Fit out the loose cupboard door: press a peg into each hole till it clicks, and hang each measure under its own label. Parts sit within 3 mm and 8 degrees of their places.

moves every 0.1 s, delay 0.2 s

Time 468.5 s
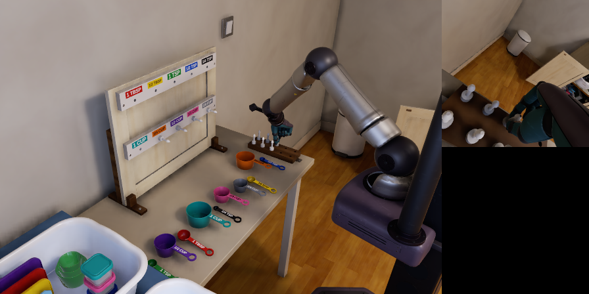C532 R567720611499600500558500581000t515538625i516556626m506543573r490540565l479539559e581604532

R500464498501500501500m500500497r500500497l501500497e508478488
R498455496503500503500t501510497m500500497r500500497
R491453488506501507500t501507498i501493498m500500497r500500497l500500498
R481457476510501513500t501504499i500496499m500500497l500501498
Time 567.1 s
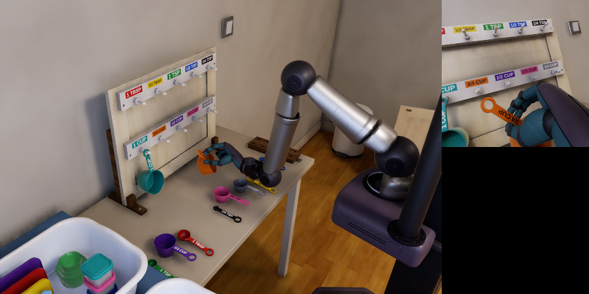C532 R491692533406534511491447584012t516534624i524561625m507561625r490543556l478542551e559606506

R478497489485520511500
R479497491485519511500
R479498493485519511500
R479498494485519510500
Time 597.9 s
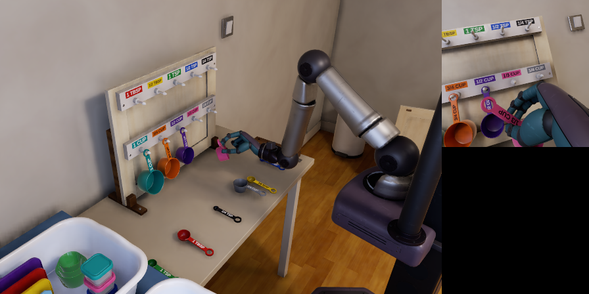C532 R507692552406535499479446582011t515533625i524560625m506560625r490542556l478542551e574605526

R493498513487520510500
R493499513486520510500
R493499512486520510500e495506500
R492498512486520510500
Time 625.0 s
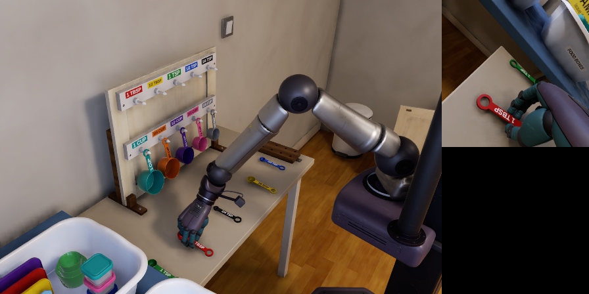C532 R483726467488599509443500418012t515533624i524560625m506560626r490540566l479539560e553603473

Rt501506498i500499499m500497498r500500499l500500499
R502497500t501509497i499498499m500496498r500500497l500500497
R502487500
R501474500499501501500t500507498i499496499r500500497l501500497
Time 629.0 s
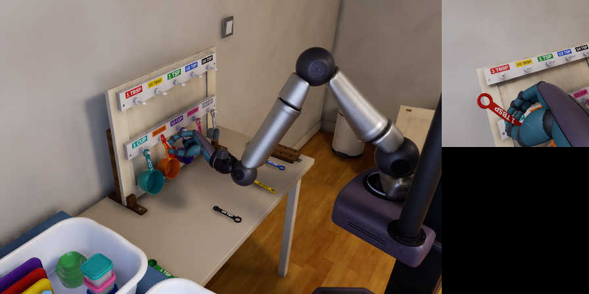C532 R466658498403523508493443582010t515534624i524560625m507558626r490542558l478541552e564590486

R491487512485518512500
R491487512484518512500
R490488511484518512500
R490489511484517512500
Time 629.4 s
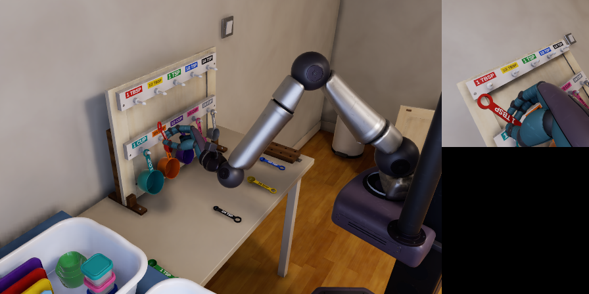C532 R463653503404513523516458589010t515534624i524559625m506558626r490542558l478541552e562593486

R489490511485517512500
R489492511485517512500
R487492511485517512500
R485493512485516511500
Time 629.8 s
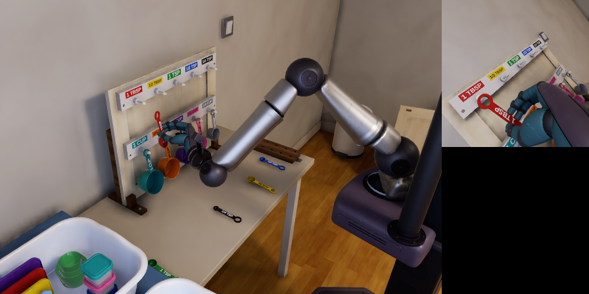C532 R460650507408506540537477590010t515534624i524559625m506558626r490542558l478541552e558597486

R481495514487514510500
R480496515490511508500
R485498512
hold
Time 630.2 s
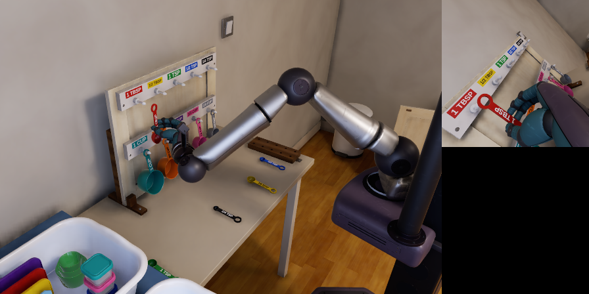C532 R454648511416503554554496584010t515534624i524559625m506558626r490542558l478541552e554604485

R498498503499501501500
R501498501
hold
hold
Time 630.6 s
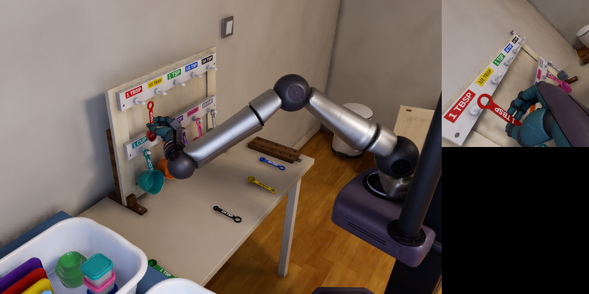C532 R451648514418502558558500582010t515534624i524559625m506558626r490542558l478541552e551608485

R497499503502503498500
R492498506504505497500
R488498508504505497500
R487499509
R488499509
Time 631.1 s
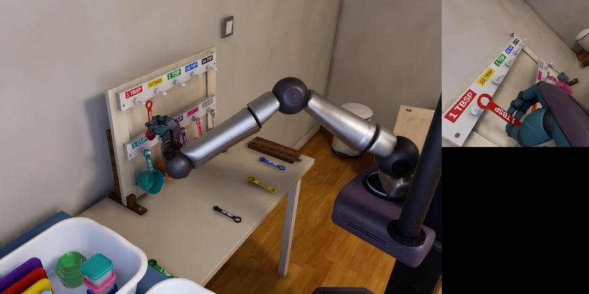C532 R450648515420503560560498580010t515534624i524559625m506558626r490542558l478541552e550610484

R489499510
R490500508
R492501507
R496502504
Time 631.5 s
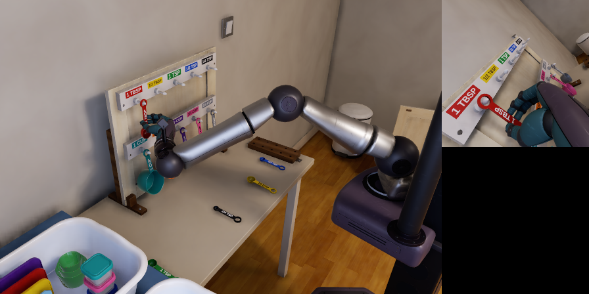C532 R445648518421503562562496579010t515534624i524559625m506558626r490542558l478541552e547615483

R498504503
R500503501
hold
hold
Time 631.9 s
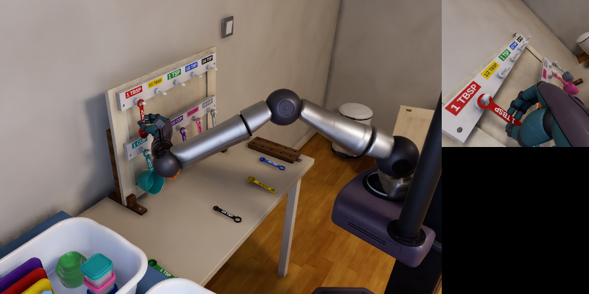C532 R443649519421502562562496579010t515534624i524559625m506558626r490542558l478541552e546618483

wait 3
R503500501
hold
hold
R502499500
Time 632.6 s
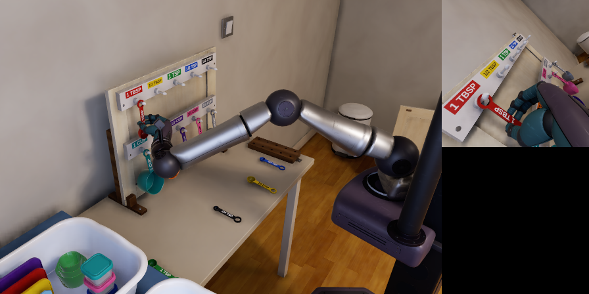C532 R443649520421502562562496579010t515534624i524559625m506558626r490542558l478541552e546618483

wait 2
Rt500503499i500498500m500498499
Rt501500500i500499500m500499500
Rt500498500i500502500m500502500
Rt500496500i500505500m500505500
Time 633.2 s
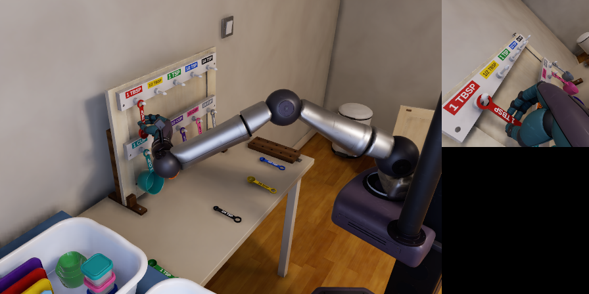C532 R443649520421502562562496579011t515533624i524559625m506559626r490542558l478541552e546618483

Rt499495500i500507500m500508500r500500502l500500502
Rt500496500i500504500m500506500r500500503
Ri500502500r500499504l501498505
Rr500500504
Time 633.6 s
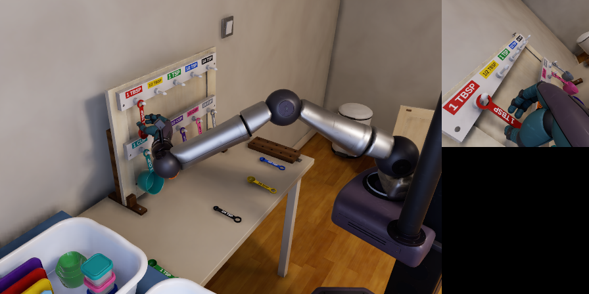C532 R443649520421503562562496579021t515528624i524565625m506565626r490542559l478541553e546618483

Rl500500503
R502499500r500500502l500500502
R503499499r500500502l500500502
R505499497
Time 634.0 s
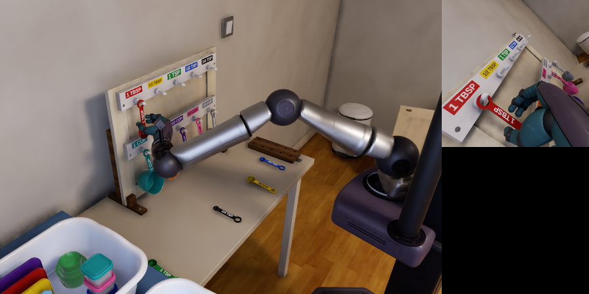C532 R444649520421502562562496579024t515527624i524566625m506566626r490542563l478540557e546618483

R512498493501500499500r500499501
R521498486502499499500r500499501
R528499482505496497500
R532502483509492494500
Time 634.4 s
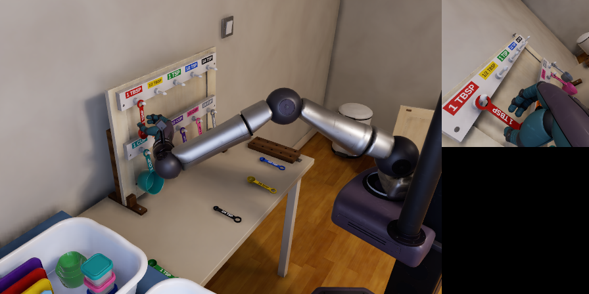C532 R445649518421503562561495579024t515527624i524566625m506566626r490541565l478539559e546617483

R532504488513488491500
R531507494516485490500
R530508497517484489500
R529510500517484488500
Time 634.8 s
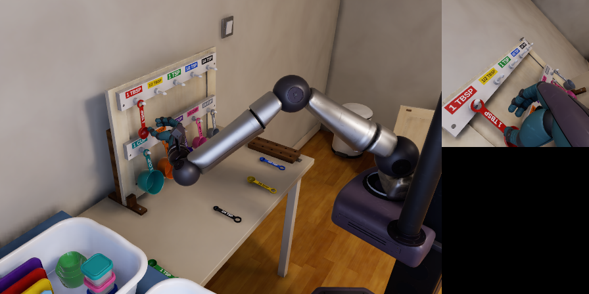C532 R454650513416502555553483583024t515527624i524566625m506566626r490541565l478539559e551608484

R529510502517484488500
R530511503517484488500
R531512505517484488500
R532514506517484487500
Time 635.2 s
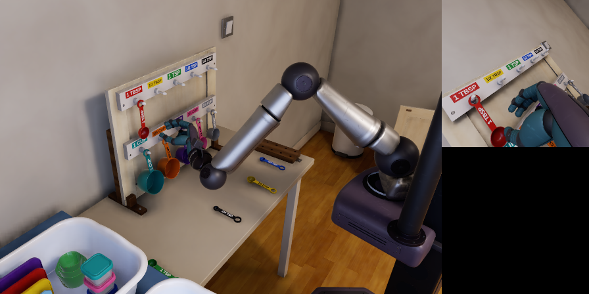C532 R462653512408504539535462585024t515527624i524566625m506566626r490541565l478539559e556600486

R533515508517484487500
R533515509517484487500
R534516510516484487500
R534516511516483487500
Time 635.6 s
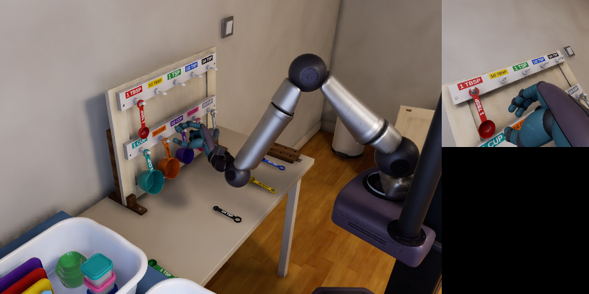C532 R472658514404512524513442581024t515527624i524566625m506566626r490541565l478539559e560595488

R535517512516483487500
R535518513516483487500
R535518514516484487500
R535519514516484486500
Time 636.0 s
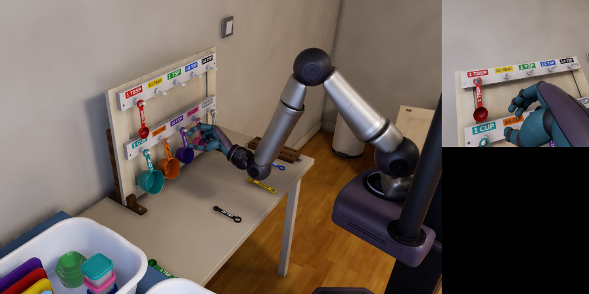C532 R482664517403523510490429569024t515527624i524566625m506566626r490541565l478539559e564592490

R536519514516484486500
R536519515516483486500
R536519515515483486500
R535519516515483486500
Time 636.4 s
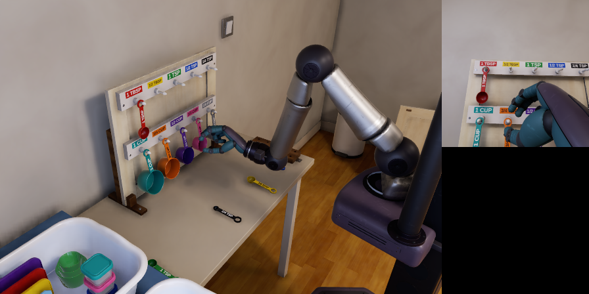C532 R492670521407536498468421553024t515527624i524566625m506566626r490541565l478539559e566591494

R535520516515483486500e500504510
R534520516515483486500
R534520516515482486500
R533520516515482486500
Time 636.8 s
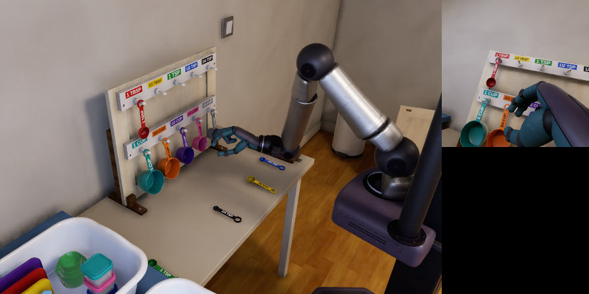C532 R503677525415551489449420532024t515527624i524566625m506566626r490541565l478539559e567591497

R533520516515482486500
R532520516515483486500
R531520515515483486500
R530519515515483486500
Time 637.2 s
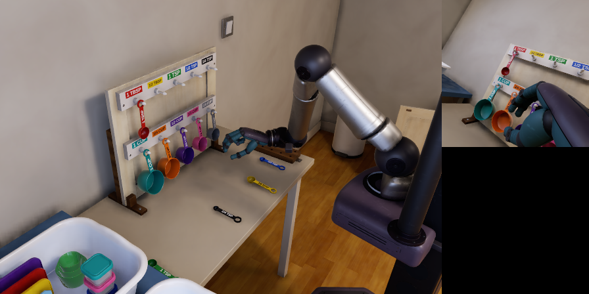C532 R514684530426565484433426507024t515527624i524566625m506566626r490541565l478539559e566593501

R529519515515482486500e492511504
R528519515515482486500
R526520514514482486500
R525519513514482486500
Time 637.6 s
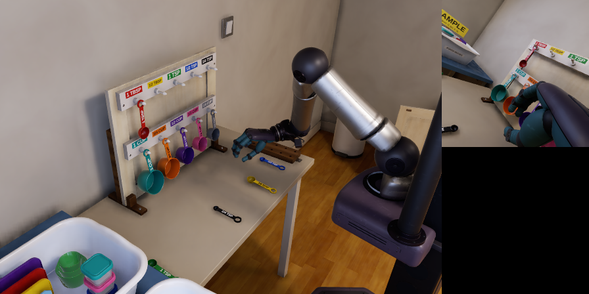C532 R523691535440578483424438483024t515527624i524566625m506566626r490541565l478539559e565596503

R524519512514482486500
R522518511514482486500
R520518510514482487500
R519519509514482487500
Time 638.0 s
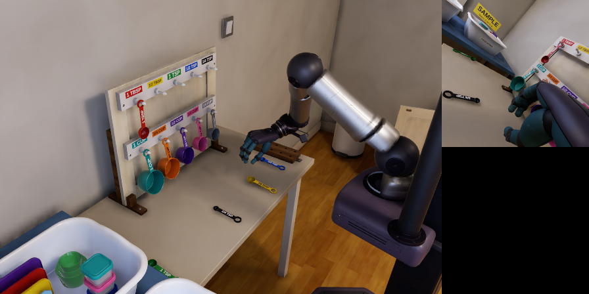C532 R531698539456589486421454459024t515527624i524566625m506566626r490541565l478539559e562599504

R517519509514482487500
R515519508514481487500
R513519507514481487500e485516487
R512521506514481487500
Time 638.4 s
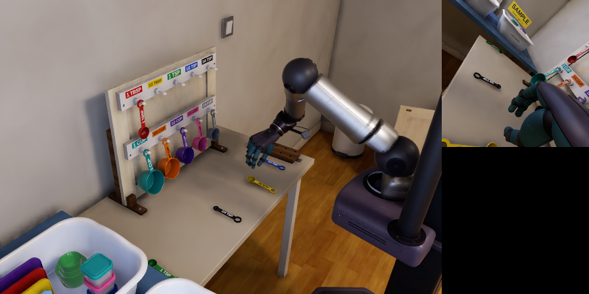C532 R538704542471596492426473438024t515527624i524566625m506566626r490541565l478539559e559603502

R510524504513483488500r500500501
R507527502511486490500
R505524501508490493500
R503516500
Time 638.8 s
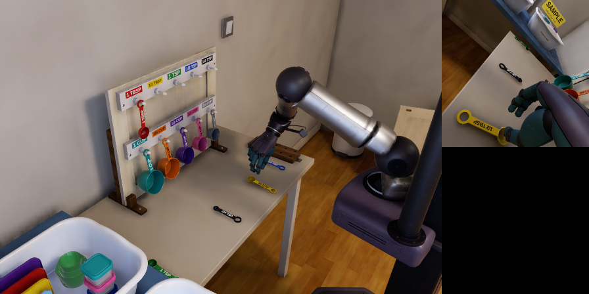C532 R541711544485599502438493422024t515527624i524566625m506566626r490541566l478539559e554608499

hold
hold
hold
R501500500
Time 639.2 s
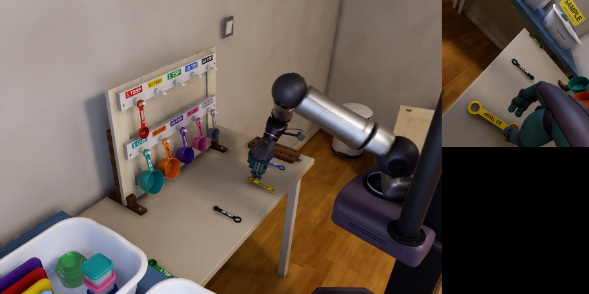C532 R542716544490599507443500418024t515527624i524566625m506566626r490541566l478539559e552612497

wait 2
R501507500
R500514500500501500500
R500521500
R500523500
R501522500500501500500
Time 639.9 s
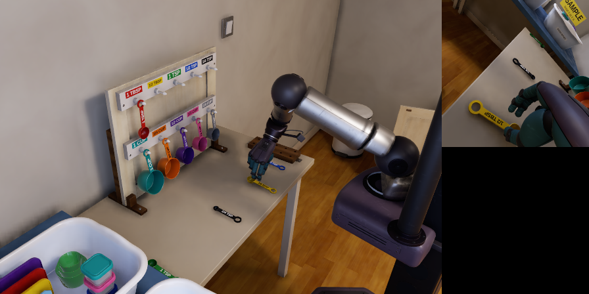C532 R542718544490599507443500418024t515527624i524566625m506566626r490541566l478539559e551613497

R501518500
R501512500
hold
hold
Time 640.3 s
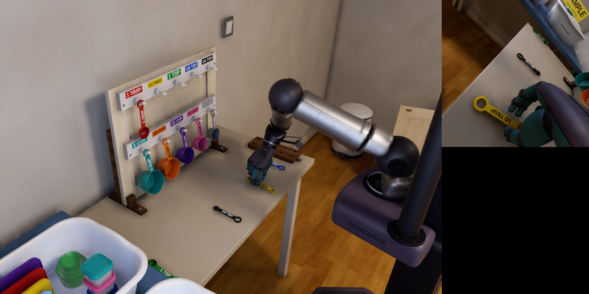C532 R542725545490599507442500419024t515527624i524566625m506566626r490541566l478539559e550617500

hold
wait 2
Rt500505500i500496500m500494499
hold
Ri500496500m500495500
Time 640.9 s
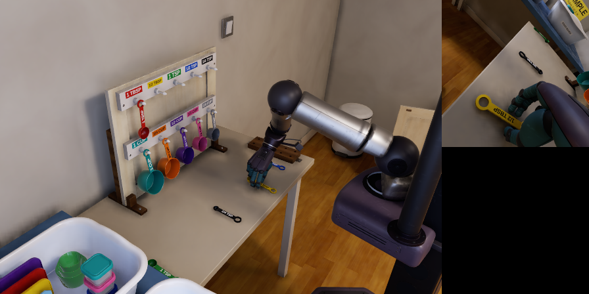C532 R542727544490599507442500419023t515527624i524566625m506566626r490541566l478539559e550618500

Rt500504500i500495500m500496500
Rt500504500m500496500
Rt500504500i500495500m500495500
Rt500502499i499499499m500499499
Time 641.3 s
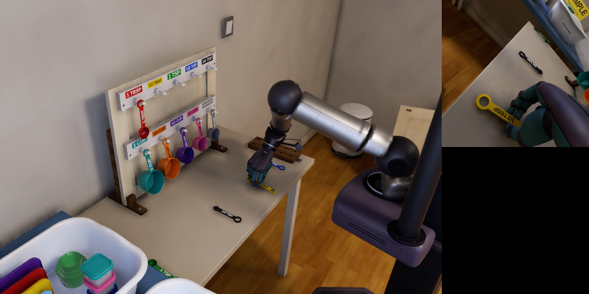C532 R542727544490599507442500419012t515533624i524560625m506560625r490541566l478539559e550618500

Rt500506498i499498499m500498499r500500498l501500499
R501498500r500500497l501500497
R501488500t500507498i500497499m500497499
R501475500499501501500r500500497
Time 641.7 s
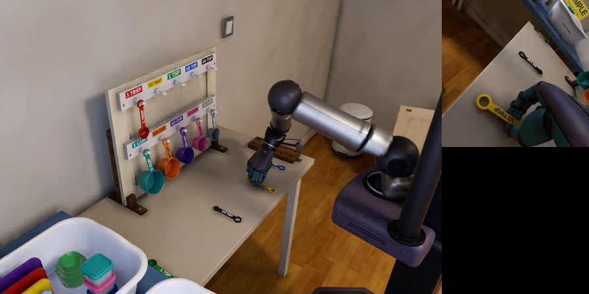C532 R542727544490599507442500419011t515533624i524559625m506559625r490541565l479539559e550618500

R500466500496505503500r500500497l500500498
R499464499493510506500e510479502
R497466499490514508500
R495470499487516510500t501506499r500501498l500501499
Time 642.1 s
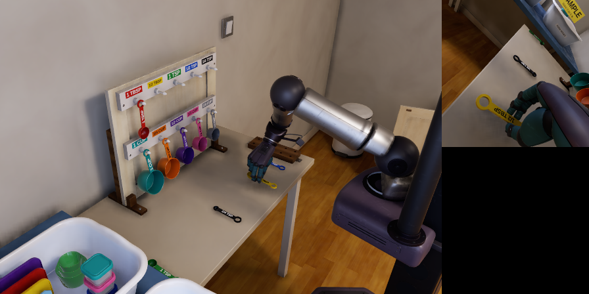C532 R541720544489599505440497420010t515534624i524559625m506559626r490540562l479540555e551615499

R493474498486517511500
R492476498486518512500
R490477497486518512500
R488477496485518512500
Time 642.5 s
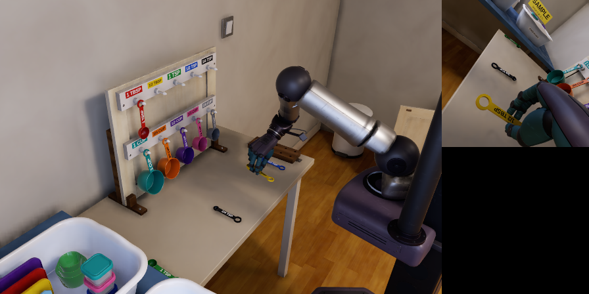C532 R539711544479598495428481433010t515533625i524559625m506559626r490541560l479541554e555609502

R487477495485518512500
R486477495485518512500
R485476494486518512500
R484477494486518512500
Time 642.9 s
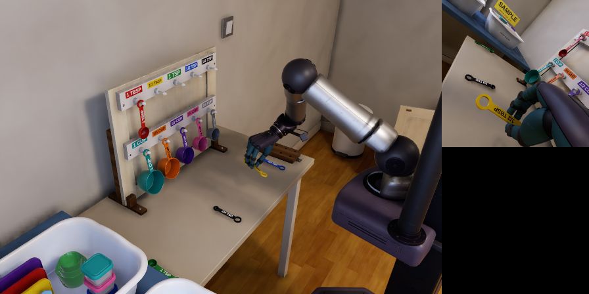C532 R535703542464592486420462453010t515533625i524559625m506559626r490541560l479541554e559604506

R483476494486518513500
R482477493485517513500
R481476492485517513500e508490498
R480476492485517513500
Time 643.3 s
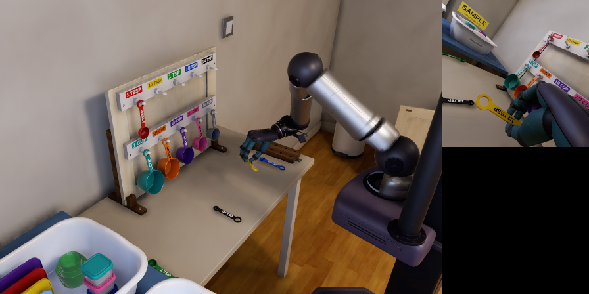C532 R529696540449584481419446476010t515533625i524559625m506559626r490541560l479541554e563600507

R479476492485517513500
R479476492485517513500
R478476491485517513500
R478476491485517512500
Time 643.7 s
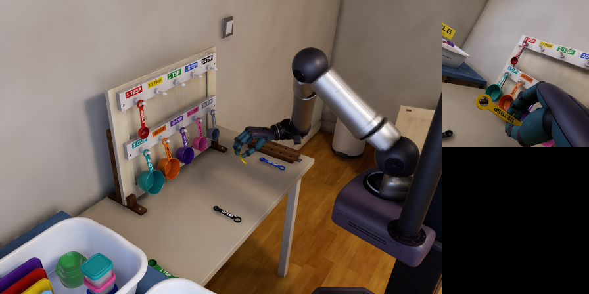C532 R521688537435573479426433500010t515533625i524559625m506559626r490541560l479541554e566597506

R478477491485517512500
R477477491485517513500
R477477491485517513500
R477477491485517513500
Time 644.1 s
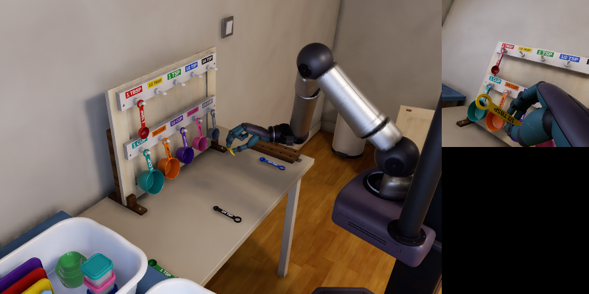C532 R513680535422560481437426524010t515533625i524559625m506559626r490541560l479541554e568593504

R477478491485517513500
R477478491485517513500
R476478492485517513500
R476479492485517512500e499495486
